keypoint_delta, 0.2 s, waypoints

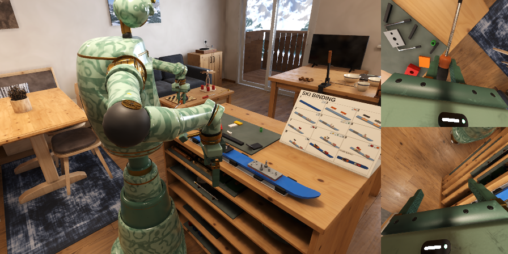R 49 478 630, 1 100 0, -15 0 99, 110. L -80 518 1442, -1 100 1, -91 -1 42, 26. Base. Camera 653, -2 44 90, 100 4 0

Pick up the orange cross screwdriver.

R501500499497501501499500501 L536490433537501490479499498 B500500500
